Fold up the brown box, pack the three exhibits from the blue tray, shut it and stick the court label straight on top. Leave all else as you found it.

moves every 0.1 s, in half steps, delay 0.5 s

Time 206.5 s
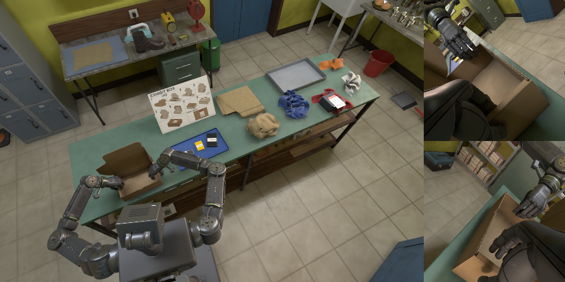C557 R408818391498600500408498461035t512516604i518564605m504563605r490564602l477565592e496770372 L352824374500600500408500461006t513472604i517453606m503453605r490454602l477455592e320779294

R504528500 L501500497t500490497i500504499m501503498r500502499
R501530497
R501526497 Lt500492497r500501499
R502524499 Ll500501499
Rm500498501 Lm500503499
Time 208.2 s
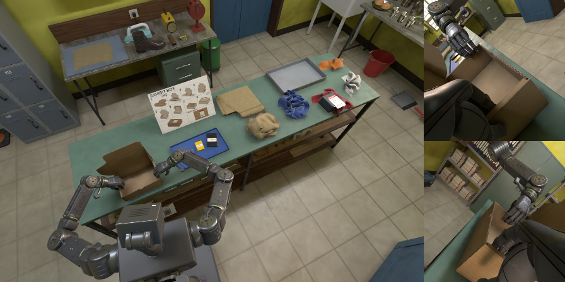C557 R414821393474596490411472463040t512514604i518565605m503566606r489568603l477567592e505779367 L352824374500600500408500461005t513470604i518452606m504453605r489453602l477455592e320779295

R500464500 L499498498t500505500i500496499m500496499r500496499l500496500
R500470500r500494499 L499494498t500508500i500492499m500491499r500490499l499484499
R502478499 L499478498t500505500i500496499m500494499r501493499l500487499e493484504
L499456498t500507500i501493499m500491499r501491500l501490500e487470505
Rm500502500 L499440494m500495500r500495501l500496500e483460502
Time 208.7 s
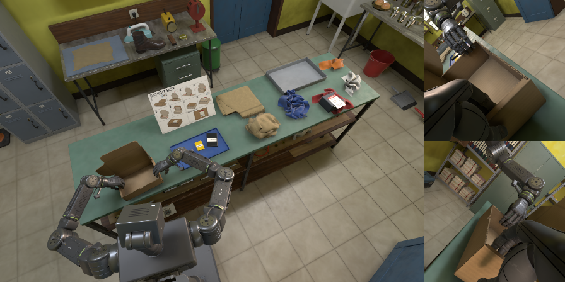C557 R413817393475596490411473463038t512513604i518564606m503565605r489566602l477567592e506776368 L352824374500600500408500461010t513472604i517449606m504450606r489451602l477453592e320779294

Rr500501500 L496432488t500507500i501493499m500495500r500494501l500495500e480452497
R502498499m500503501r500504500 L488432477i500497500e478452484
L475434461t500505500i500497501m500497501r500495500l500495500
Rr500503500 L464436442501492497500t500506500i500497501m500496500r500495500l500495500
L455436426501476497500i500496500m500495500r500495500l500496500
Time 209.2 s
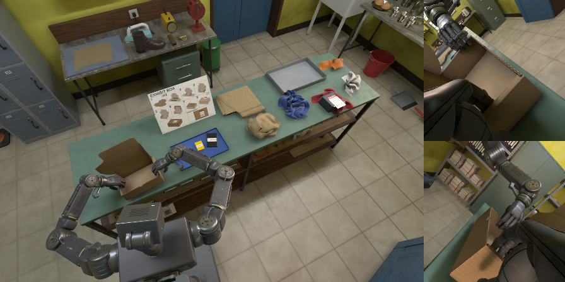C557 R413811393475596490411473464038t512513604i518565606m503562605r490562602l477567592e506774369 L352821374500600500408500460025t513478604i517441605m504441605r490442601l477439592e319776295

L449436414503456496500t500505500i500496500m500496500r500496500l500496500
L445436407504434495500t500505500i500495500m500495500r500495500l500495500
L443438403505422493500
L444438405507416492500t500505500i500495500m500495500r500495500l500496499
L452444415507422492500
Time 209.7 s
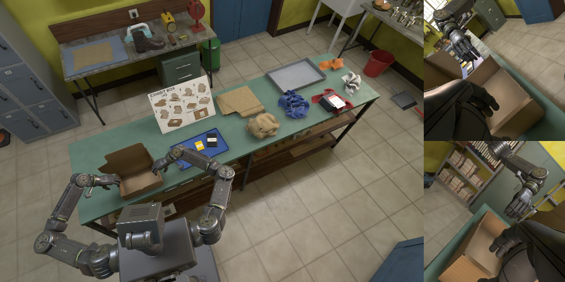C557 R413811393475596490411473464039t512514605i518565606m503565606r490565602l477567592e506774369 L349808370500600500408500460039t513486604i518434605m504435605r490435602l477433592e314766289

L462454430506436495500t500504500i500496500m500496500r500496500l500496499
L475468452503456496500
L486482473501476497500
hold
L500498496
